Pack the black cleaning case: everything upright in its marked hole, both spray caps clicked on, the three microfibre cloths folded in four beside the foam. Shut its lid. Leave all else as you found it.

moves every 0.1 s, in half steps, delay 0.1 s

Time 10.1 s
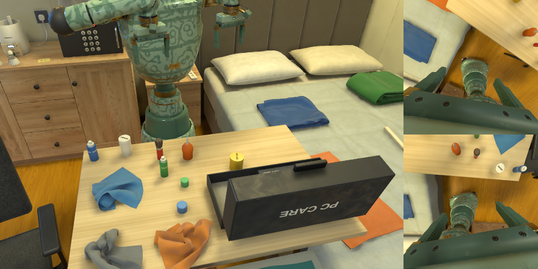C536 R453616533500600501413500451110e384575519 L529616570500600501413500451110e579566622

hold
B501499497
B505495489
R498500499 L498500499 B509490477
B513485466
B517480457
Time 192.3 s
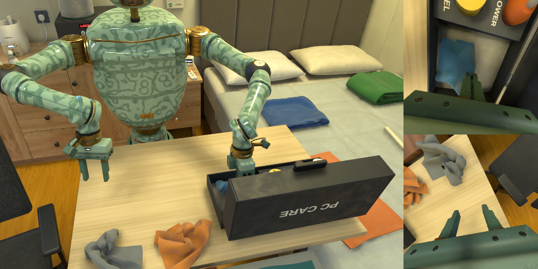C536 R420664421499599483400500506051e357602464 L532686432503599489520489403003e549618507

L506530473496498499500
L504530478
L503526482
L502518488
L500508492
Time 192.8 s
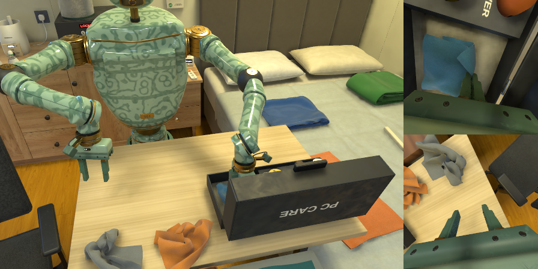C536 R420664421499599483400500506051e357602464 L533695425503599487520487403003e542624502

L499502496
hold
hold
L502500501500500500510
L502500501500500500504
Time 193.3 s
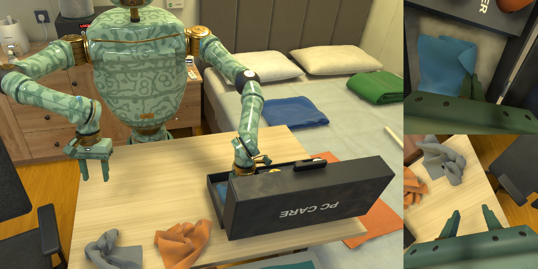C536 R420664421499599483400500506051e357602464 L533696424503599487520486403006e541624501

hold
hold
L500498500498500499497
hold
L499500502500500500508
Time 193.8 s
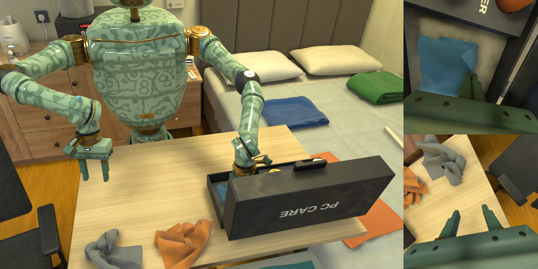C536 R420664421499599483400500506051e357602464 L533696424503599486520486403003e541624501

L500500500
L501500498500500500505
L499498496
L500498494
L501498490
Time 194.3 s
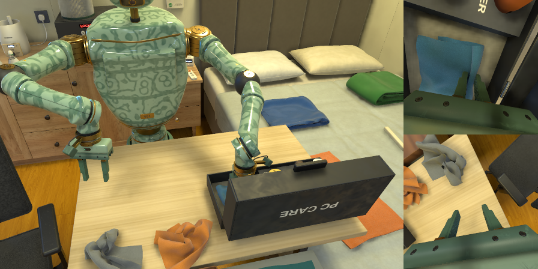C536 R420664421499599483400500506051e357602464 L533696423503599486520486403016e540624500

L502500486
L503500484
L503500484
L503500484
L503498484
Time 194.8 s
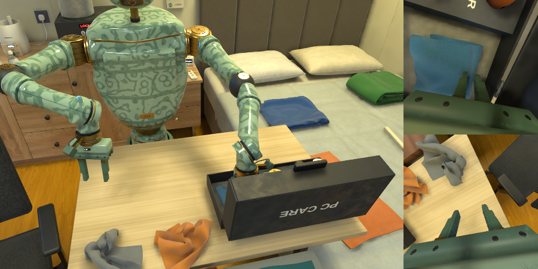C536 R420664421499599483400500506051e357602464 L534696419503599486520486403016e535625497

L502496486
L503490490
L502480494
L500472500
L498466506500502500500
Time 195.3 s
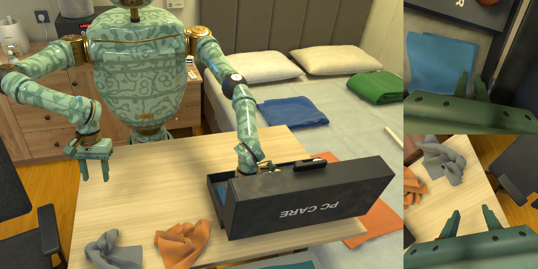C536 R420664421499599483400500506051e357602464 L535694416503599486520486403016e529624494

L497462510500506500506
L492456520500510500500
L486452531501512498505
L485448537501516498500
L485452537501516498500
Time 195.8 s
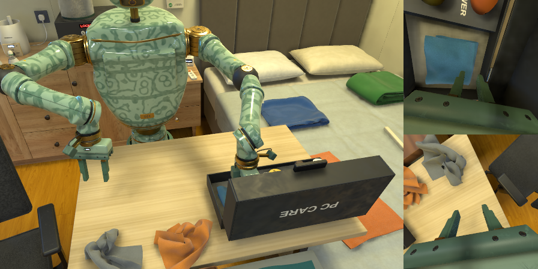C536 R420664421499599483400500506051e356602464 L533683420503599486514486402028e539617499

L486460531501512498500e530484518
L489472522502510499500
L495484511
L499494504500502500503
hold
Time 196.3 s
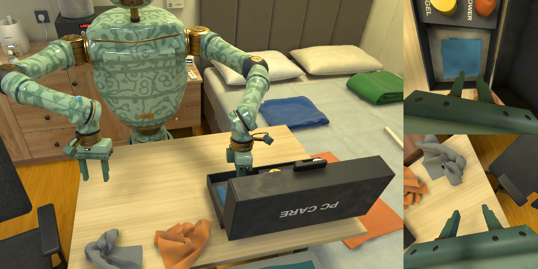C536 R420664421499599483400500506051e356602464 L530674426503599486503486401028e547613504

hold
hold
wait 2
R502500501500504500500 L498498501
R504500499499508498500 L497498503500502500500
R509504498500516494500 L494500506500504500500
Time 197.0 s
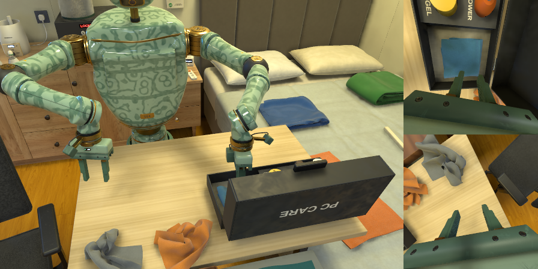C536 R420665421499599483400500508051e357602464 L529674427503599486502486401031e547613504

R513506498500524492497 L489500509500504500500
R518506497500530492500 L486500512501506498500
R520506496501534490500e512522495 L486498512501506498500
R520508496499534489500 L484498512500506500500
R520508496499536489500 L484500512500508500500
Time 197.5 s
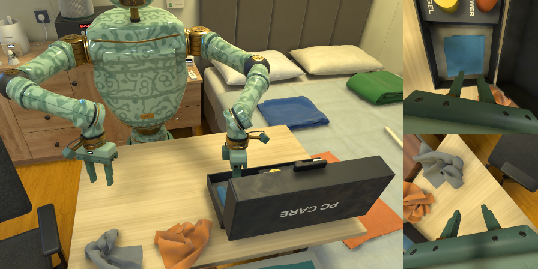C536 R424666420503599483406508534048e359606463 L526674429503599486497486401031e548612505

R520508496499536489500 L483500514500508500500
R520508498499534489500 L483500514499506498503
R520508496499534489500 L484500512499506498500
R521508494501536490500 L484498512500508500500
R520508496501534490500 L486500512500508500500
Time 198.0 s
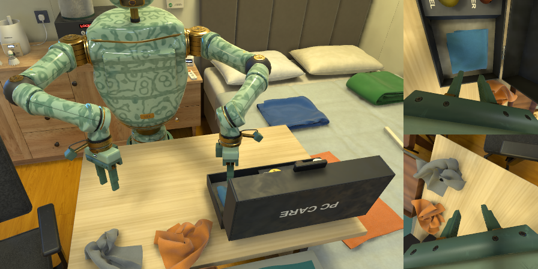C536 R430669419506598482424516563048e362610462 L522675432503599485490486402034e549612506

R520508496499534489500 L486500512501506498500
R518510495499536489500 L483498514501506498500
R520508496500536487497 L481498513500508500500
R520508496500534487500 L484500512500508500500
R518508495499534489500 L486500512501506498500
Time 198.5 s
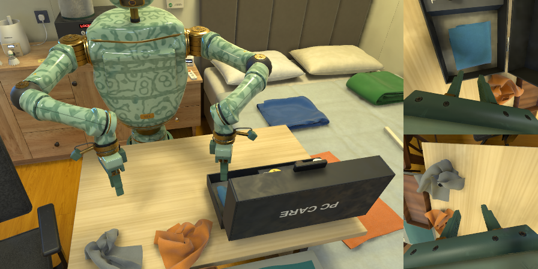C536 R436672417510597480452523585048e366615462 L517675435503599485483486402034e550612507

R518508495499534489497 L485500514501506498500
R520508496501534490500 L483500514500508500503
R521508494501536490500 L484500512500508500500
R519510491499536489500 L486500512501506498500
R521512492500534487500 L484500512501506498500
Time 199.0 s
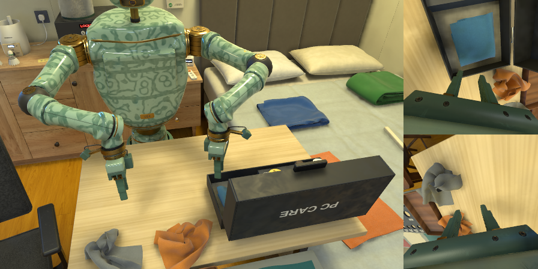C536 R441675415512597477485525596045e370619462 L513675438503599485476486404037e551612507

R520512489500534485500e515530505 L484498512498508499500
R520514489500534485500 L484498512498508499500
R520516489500532487500 L486500512501506498500
R520514489500532487500 L483500514501506498500
R521514487500534485500 L483500514500506500500
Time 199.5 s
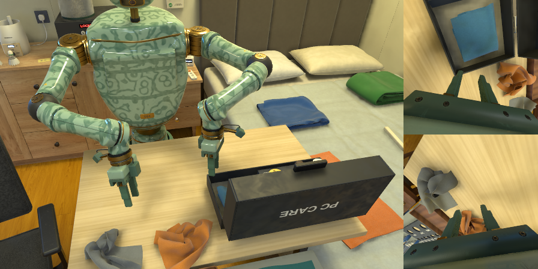C536 R447679412516595473519524595045e375626463 L509675442504599484470486406037e551611507

R520514489500534485500e516510503 L484498512500508500500
R520514489500534485497e516504501 L486500512501508498500
R519512487500534485500e518506501 L484500512501506498500
R518514489500534487500e518504501 L484500512500506500503
R520514489500534487500e518502501 L483498514500508500500
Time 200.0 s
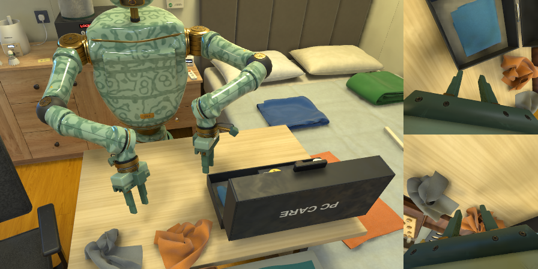C536 R453683409519593468552518583042e380629464 L504675445504599484464487408037e550611507

R520512489500534485500e521500500 L485500514501508498500
R519512487500534485500e522504503 L484500512499506498500
R519512487500534485500e524506503 L482498511498506499500
R520514489500534487500e524504503 L484500512500508500500
R520514489500532487500e525500501 L486500512500508500500
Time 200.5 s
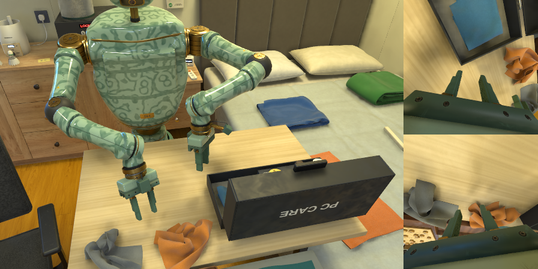C536 R458687405519591463578509561042e386630464 L500675448503599483457486411040e550611507

R517512491500530487500e524500503 L486498510501506498500
R513510491501526490500e522500504 L487498509501504498500
R508506494500518492500 L489498507500504500500
R507504498499510496500 L496500507
R502500499499506498500
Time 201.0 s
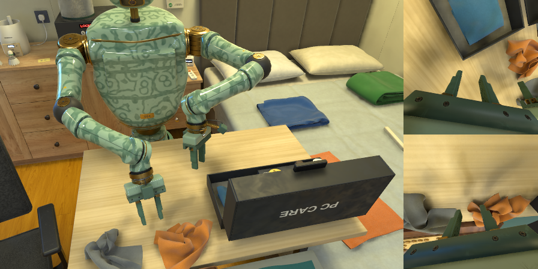C536 R462690403518589459591500541042e393630465 L497675450503599483453487413040e549611506

hold
R499498502500500500500
hold
hold
R500502500
R501504498
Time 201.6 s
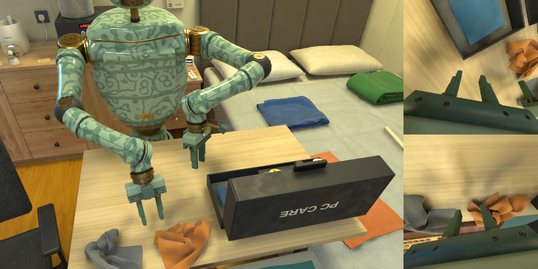C536 R462690403518589459592500540042e393630465 L497675450503599484453487413040e549611506

R501506496
R501508496
R503508497
R502508494
R502508494
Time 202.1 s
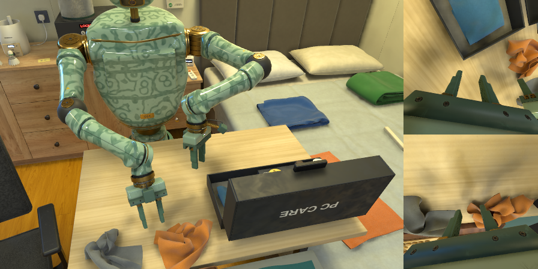C536 R463693401518589459592500540042e395631466 L497675450503599484453487413040e549611506

R501508496
R503506497
R504508495
R502508494
R501508496
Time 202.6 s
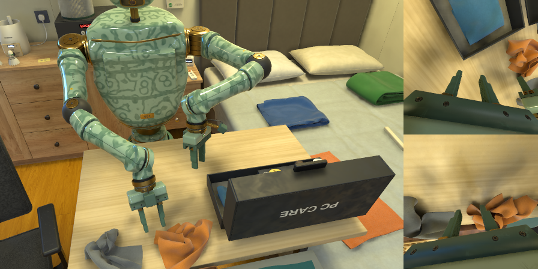C536 R464695400518589459592500540042e398632467 L497675450503599484453487413040e549611506

R501508496
R503508497
R503508497
R501508496
R502508494
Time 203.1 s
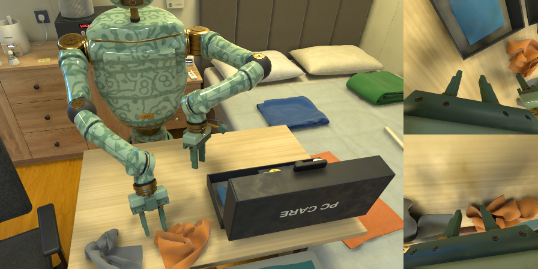C536 R464698398518589459592500540042e402633468 L497675450503599484453487413040e549611506

R502508494
R503506497
R501504498
R500502500
R500500500
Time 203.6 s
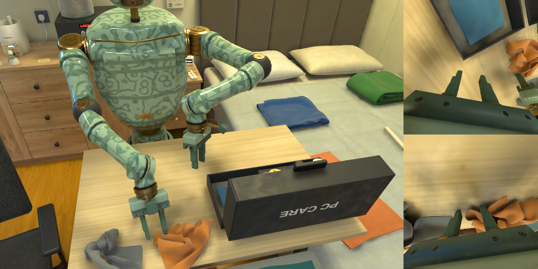C536 R465700397518589459592500540042e405634470 L497675450503599484453487413040e549611506

hold
hold
R499498502500500500460
R499498502500500500460
R500498500500500500460
hold
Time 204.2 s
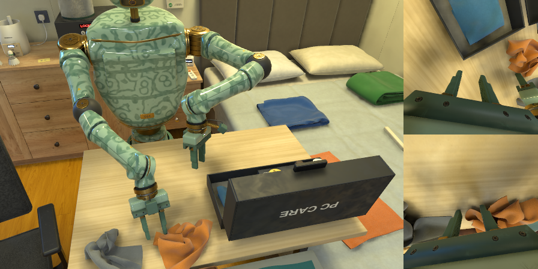C536 R465700397518589459592500540042e406634470 L497675450503599484453487413040e549611506

hold
hold
R498500501500500500492
hold
R499500502500500500495
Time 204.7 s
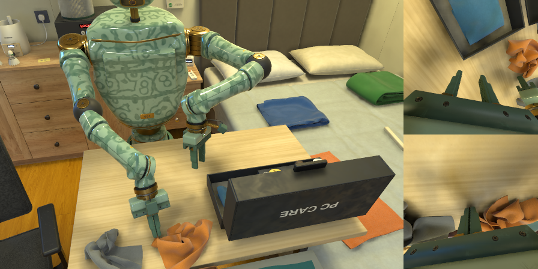C536 R465700397518589459592500540004e406634470 L497675450503599484453487413040e549611506

hold
hold
R500498500
hold
hold
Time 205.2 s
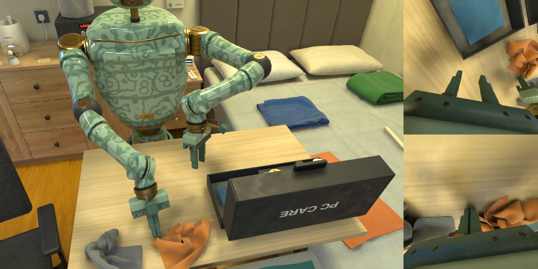C536 R465700397518589459592500540002e406634470 L497675450503599484453487413040e549611506

hold
R497496503500498500500
R493494508502496501500
R486490512502492501500
R480486517502486501500
R475484522504484501500
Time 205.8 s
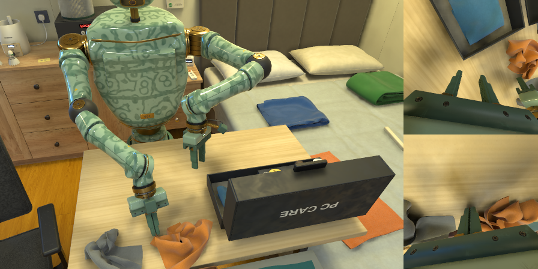C536 R463699398519590460590500543002e401634469 L497675450503599484453487413040e549611506

R472486525505482504500
R470488529505482504500
R468492530507482504500
R466494529507480504500
R468496530507480504500
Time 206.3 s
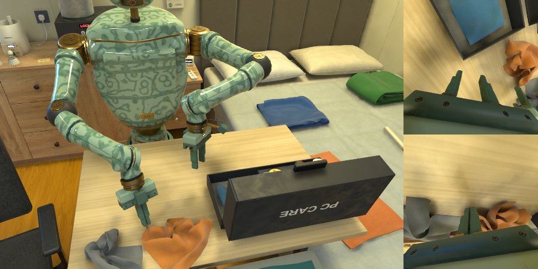C536 R455696405522592467582501557002e385633465 L497675450503599484453487413040e550611506

R468496530506480506500
R466496529506480506500
R467496527505482506500
R468496528507482504500
R468496528507480504500
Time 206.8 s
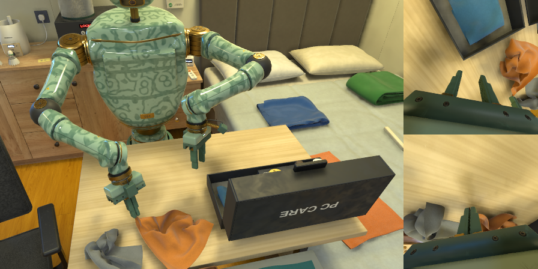C536 R446695413523594476570501571002e373631464 L497675450503599484453487413040e550611506

R466498529506480506500
R468498528506484506500
R474498523505486504500
R482498518503490503500
R488498511503494503500
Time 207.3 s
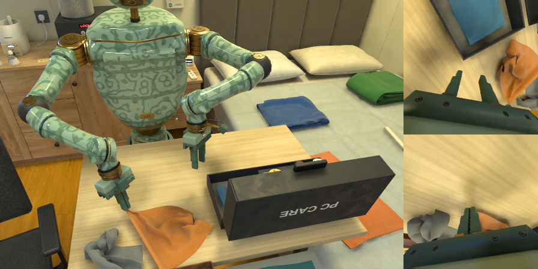C536 R438694420522596484557500582002e364629465 L497675450503599484453487413040e550611506

R494498506
hold
L498498501
hold
hold
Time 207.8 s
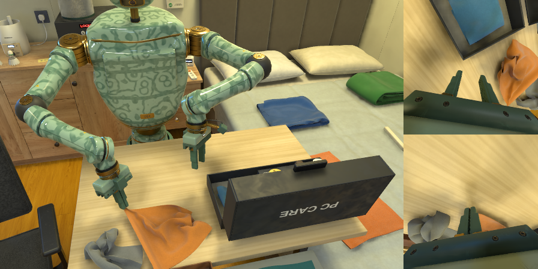C536 R437694420522597486555500584002e363628465 L497675450503599484453487413040e549611506

R500494500500500500500
R506488494498498501500
R515478484496496501500
R525470474491496502500
R529460467487496500500
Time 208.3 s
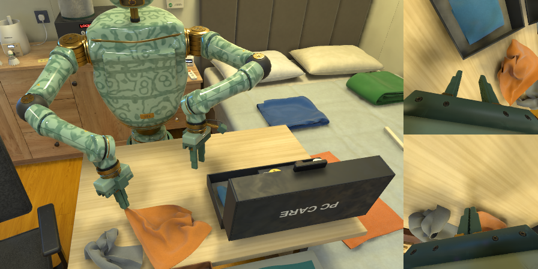C536 R439691418522596484553502585002e365627464 L496675450503599484453487413040e549611506

R529452465485494502500
R527446466485494502500
R526444468487494502500
R524442470487496502500
R521442471484496504500
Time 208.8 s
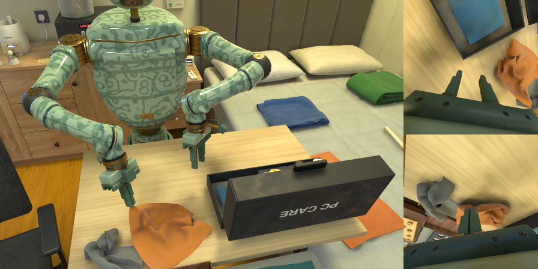C536 R447678409521594473548514586002e373620462 L497675450503599484453487413040e549611506

R521442471484496504500
R523444467485496502500
R520448460485494502500
R518454455484494504500
R517458451484496504500
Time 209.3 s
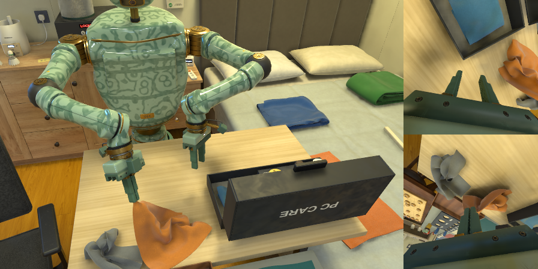C536 R453663399521590461544527586002e381612461 L497675450503599484453487413040e549611506

R514462446484496504500
R514464441484496504500
R514468441482494503500
R514470448485494502500
R511474455487496502500
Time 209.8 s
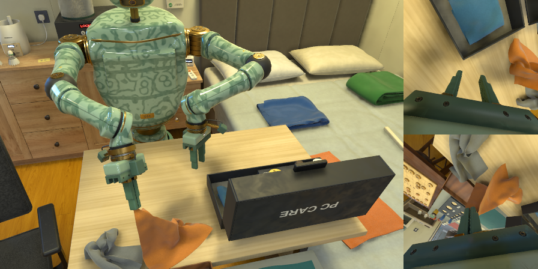C536 R457653383520584449539541583002e394608462 L497675450503599484453487413040e549611506

R507480469489498501500
R504488480
R500494492496500501500
R501498498498500501500
hold
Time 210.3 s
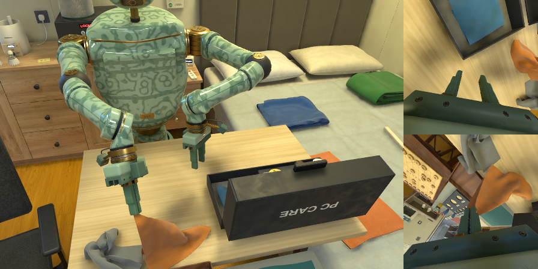C536 R459650377520581444537546580002e404607465 L497675450503599484453487413040e549611506

hold
hold
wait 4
R499498502
R499494502
R499492502
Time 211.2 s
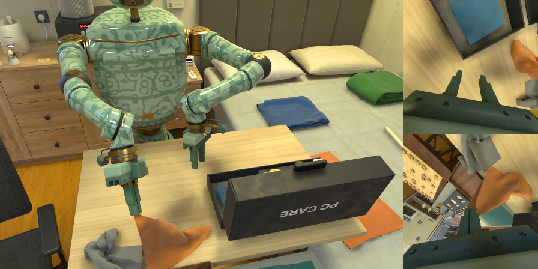C536 R459650377520581445537546581002e404607465 L497675450503599484453487413040e549611506

R499490502
R499488502
R499486502
R499486502
R500486500
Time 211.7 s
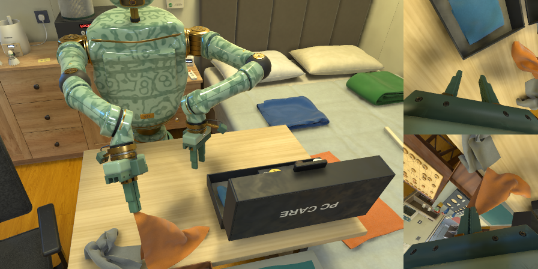C536 R459647377520581445537546581002e404606465 L497675450503599484453487413040e549611506

R500486500
R499486502
R499488502
R499488502
R499488502
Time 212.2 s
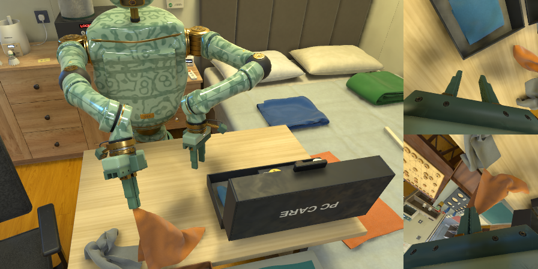C536 R459644377520581444537546581002e404604465 L497675450503599484453487413040e549611506

R499486502
R499486502
R499486502
R499488502
R499488502
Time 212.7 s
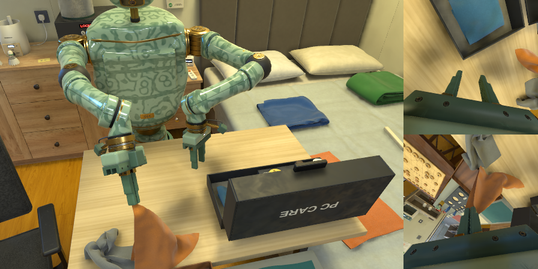C536 R459641377520581444537546581002e404602465 L497675450503599484453487413040e549611506

R500488500
R500488500
R499488502
R499486502
R499486502
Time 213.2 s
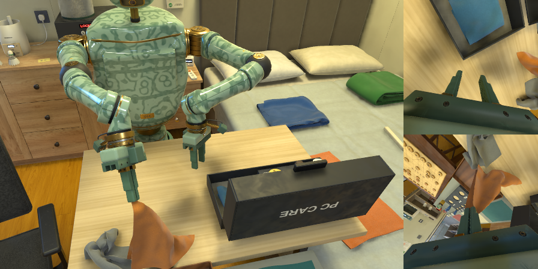C536 R459638377520581445537546581002e405601466 L497675450503599484453487413040e549611506

R499486502
R499488502
R499490502
R499492502
hold
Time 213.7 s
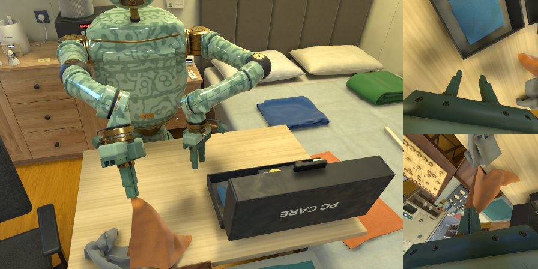C536 R459635377520581444537546581002e406599466 L497675450503599484453487413040e549611506

hold
R500498500
hold
hold
hold
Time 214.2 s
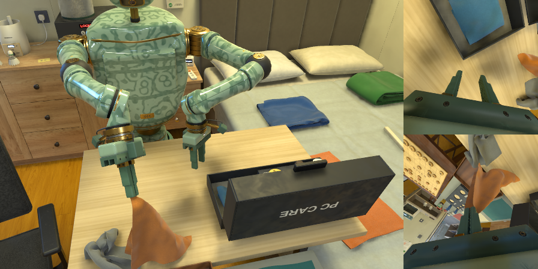C536 R459635377520581445537546581002e406599466 L497675450503599484453487413040e549611506

hold
hold
hold
hold
hold
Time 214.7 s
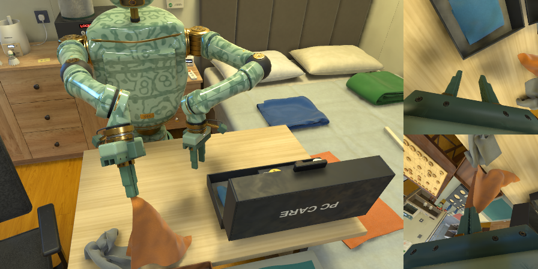C536 R459635377520581444537546581002e406599466 L497675450503599484453487413040e549611506

hold
hold
hold
hold
hold
hold
